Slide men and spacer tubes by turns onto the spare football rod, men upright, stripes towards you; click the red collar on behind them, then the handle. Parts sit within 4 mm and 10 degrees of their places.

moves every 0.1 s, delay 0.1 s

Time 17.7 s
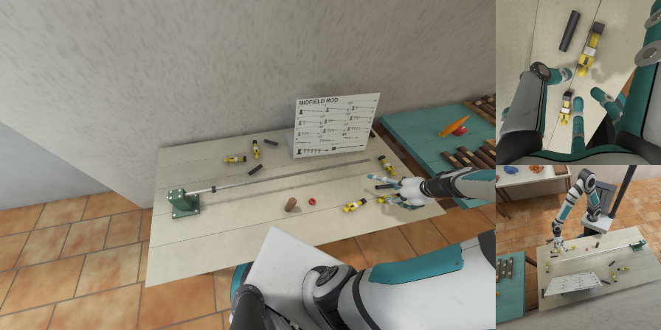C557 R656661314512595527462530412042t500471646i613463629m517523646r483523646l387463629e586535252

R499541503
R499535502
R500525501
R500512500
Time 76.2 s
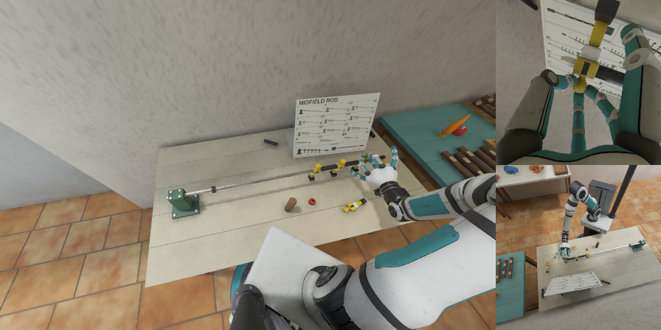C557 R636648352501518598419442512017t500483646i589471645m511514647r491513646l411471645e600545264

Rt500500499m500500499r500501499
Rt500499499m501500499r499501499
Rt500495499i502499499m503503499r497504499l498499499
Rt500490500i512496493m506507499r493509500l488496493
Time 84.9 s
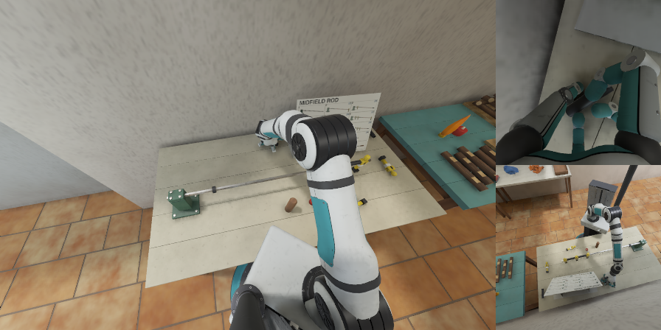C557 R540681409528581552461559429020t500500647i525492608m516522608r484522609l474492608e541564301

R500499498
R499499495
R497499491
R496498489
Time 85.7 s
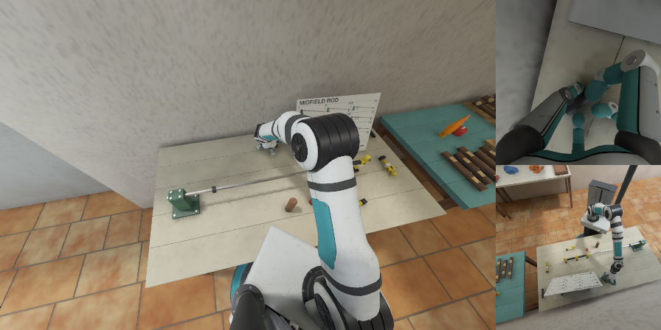C557 R538681404528581552461559429020t500500647i525492608m516522608r484522609l474492608e541562299

R496498489
R496499488
R496499488
R496499489
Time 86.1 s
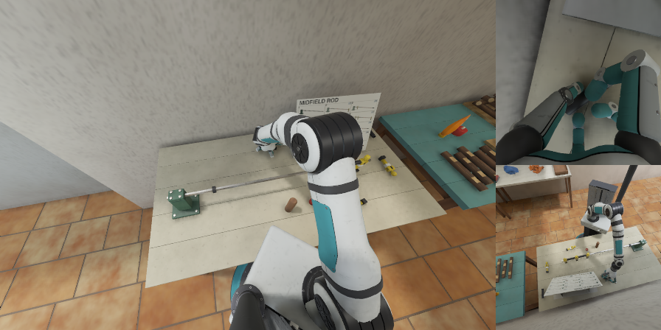C557 R536681400528581552461559429020t500500647i525492608m516522608r484522609l474492608e540559297

R497498491
R499499493
hold
hold
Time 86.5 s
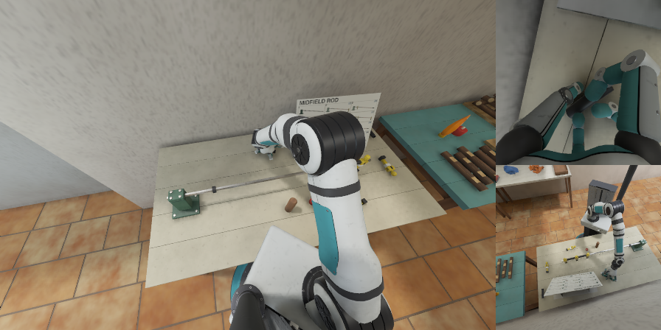C557 R535681397528581552461559429020t500500647i525492608m516522608r484522609l474492608e539558295

R500499499
hold
hold
R501492497501493500500
R501485496501486501500
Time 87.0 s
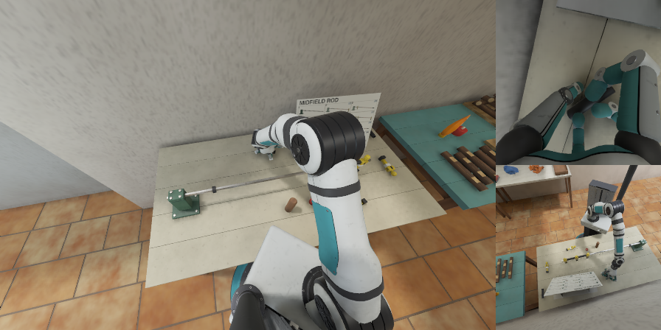C557 R535681396528581552461559429020t500500647i525492608m516522608r484522609l474492608e539558295

R502481494501478501500
R503482494502472501500
R503482493502469502500
R502482494502469502500
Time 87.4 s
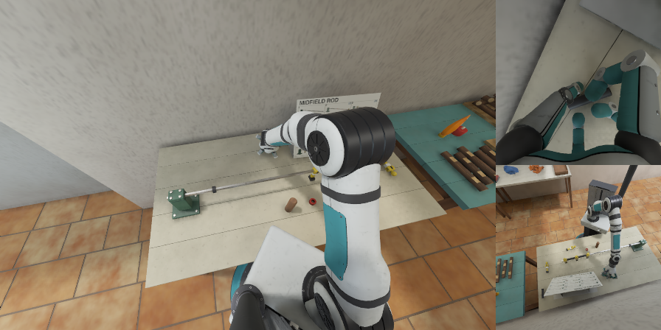C557 R535675395511580559483560422020t500500647i525492608m516522608r484522609l474492608e545551289

R502484495502471502500
R501487495501474502500
R500489495501475501500
R499488496501472501500
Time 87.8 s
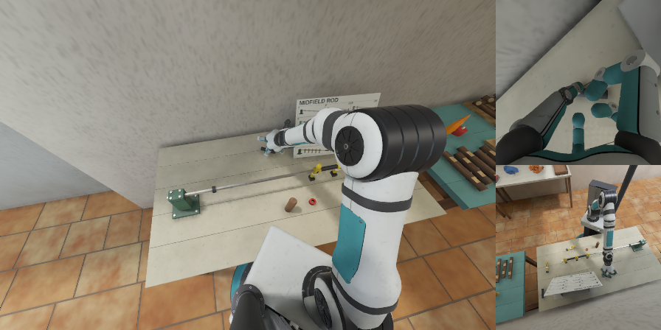C557 R534668393483578560515562423020t500500647i525492608m516522608r484522609l474492608e553546285

R499487497501468501500
R499488498500466500500
R498489499500465499500
R497491499500467498500
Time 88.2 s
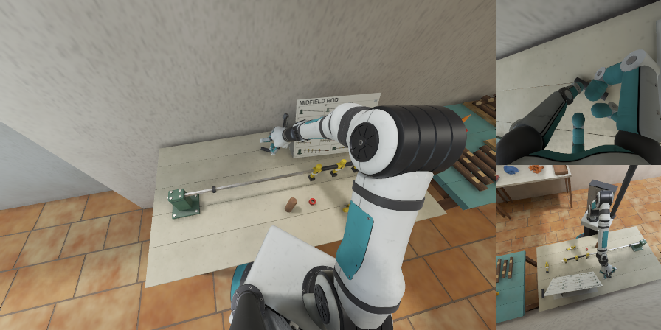C557 R533663392459578547547563438020t500500647i525492608m516522608r484522609l474492608e559546286

R497491499500470498500
R497490498501476498500
R497489498501484498500
R497491498501492499500
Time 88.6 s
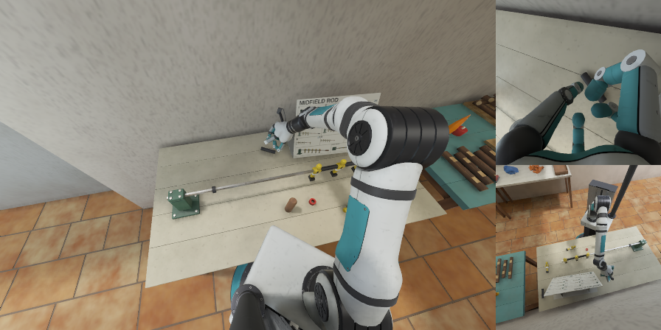C557 R531660391445579526571561464020t500500647i525492608m516522608r484522609l474492608e562551291

R499495499500497500500
R500498499
hold
hold
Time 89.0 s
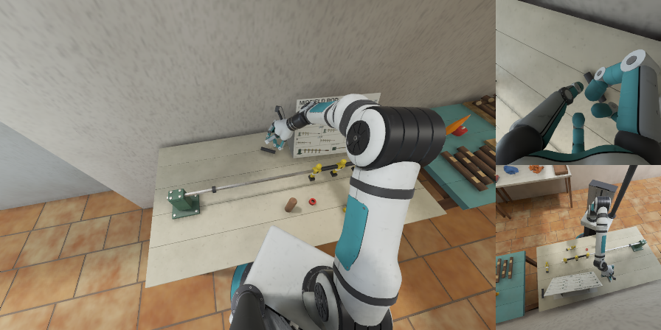C557 R530658391444580522574560470020t500500647i525492608m516522608r484522609l474492608e562551292

hold
Rt500497501i501499503m500501502r499501502l499500503
Rt500479507i511496520m504506517r496505517l489496520
Rt500447510i542486535m517523535r483523535l459487536
Rt500425503i570477527m531542536r469542536l430477527
Rt500435495i569478508m533545521r467545521l431478508
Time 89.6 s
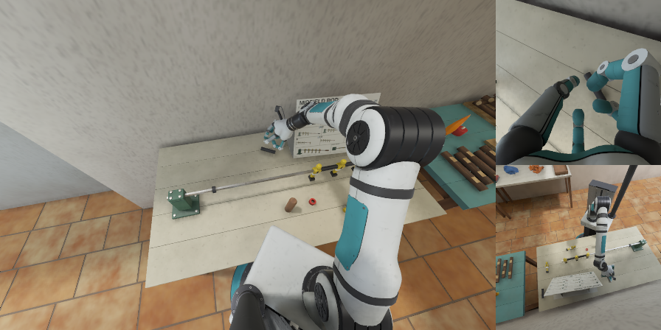C557 R530658391444580522574560470030t500489651i530490619m517524618r483524618l470490619e562551292

Ri551484488l451484490
Rt500480492i526492486m511515498r490515498l478493488
Rl489496492
Rt500494498i505498495r499502500l495498495
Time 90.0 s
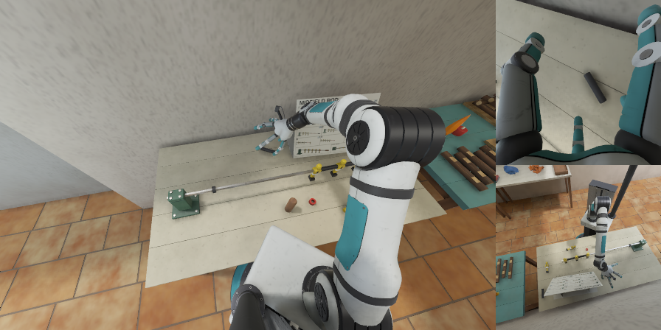C557 R530658391444580522574560470157t500415649i607465634m552571647r448571647l393465634e562551292

Rt500498499l494498494
Rl496499496
Rt500503500m498498500r501498500
R501500499t500506500m496495500r503495500
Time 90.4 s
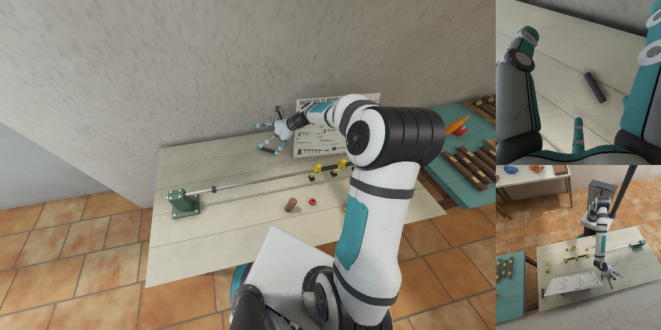C557 R530658391444580522574560470158t500410646i612463629m553573646r447573647l391465633e562551292

Rt500509500m495493500r505493500
R501501499t500511500m494492500r506492500
R501501499t500510500m494491500r506492500
R501501499t500507500m494491500r506491500
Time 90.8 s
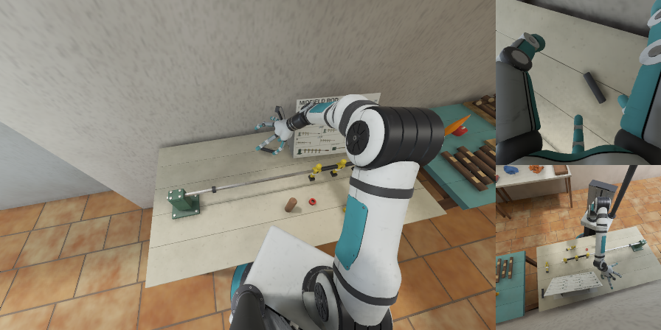C557 R530659391444580522574560470142t500421647i612463629m547564647r453565647l391465633e562552292

R502501500t500505500m493491500r506491500
R502501500t500505500m493491500r506491500
R502501500t500506500m493490500r506491500
R502501499t500507500m493490500r506492500
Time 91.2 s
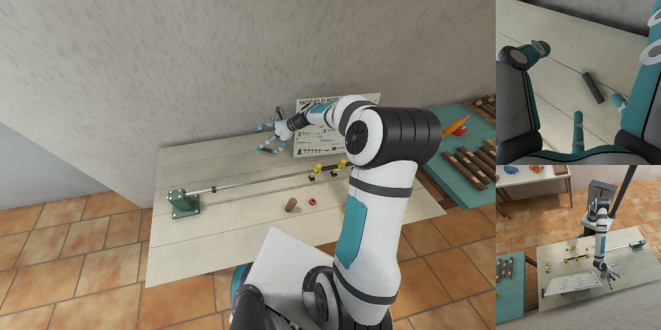C557 R531660391444580522574560470120t500429647i612463629m539554646r460554647l391465633e562552293

R503501499500499500500t500508500m493490500r507491500
R503501500t500508500m493490500r507491500
R502502500t500508500m493490500r507491500
R502502500t500508500m493490500r507491500
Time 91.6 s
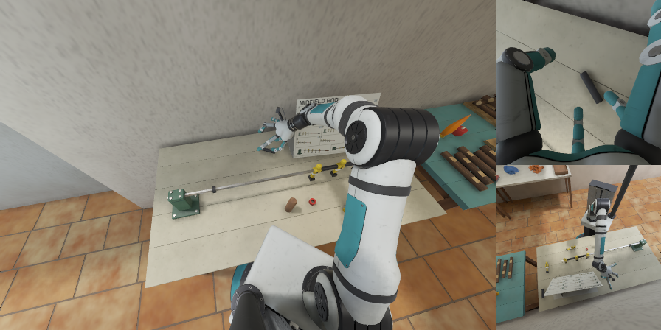C557 R532661392444580522574560471096t500438647i612463629m531542647r468544647l391465633e562553294

R502502500t500508500m493490500r507491500
R501502500t500509500m497496500r507490500
R501503499501499500500t500510500m497496500r503495500
R500503498t500511500r503496500
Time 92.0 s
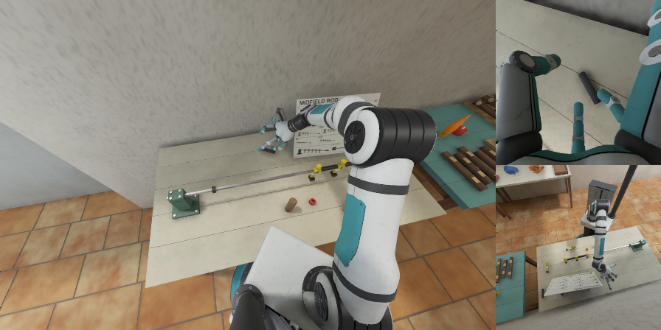C557 R532662392444580522574560471076t500447647i612463629m524533647r475535647l391465633e563554294

R500503498t500511500
R500502499t500503499m498497499r503495499
R500502499t500511496i499501502m493490496r508490496l498499498
R499502498t500502500i501500500m500499500r500500499l496499496
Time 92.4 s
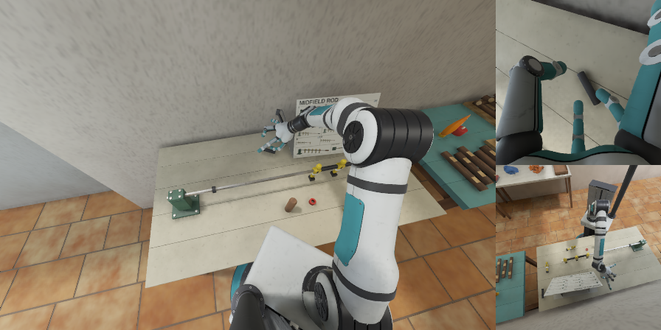C557 R532664392444580522575560472063t500459647i612463629m523531646r478531647l391465633e563555295

R499502498t500505499i499500501m498498500r502498499l497499497
R499501498t500498502i499500500m503505502r496505502l497499498
R499501498500499500500i499500500
R499501498t500499501i501500499l496499496
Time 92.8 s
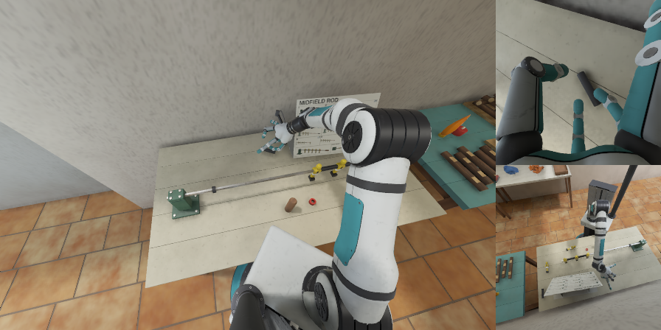C557 R532665392444580522575560472056t500463646i611464630m521529646r479528646l391464632e562555296

R500501498l497499497
R500501498
hold
R499500499
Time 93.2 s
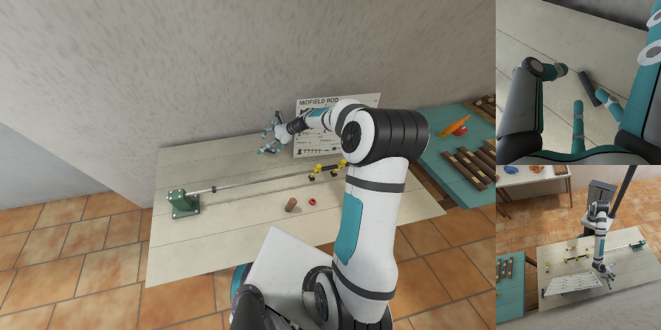C557 R531666392444580521575560472059t500462646i613463629m522531646r478530647l388464629e562555296

R499500499
R500501498
hold
hold
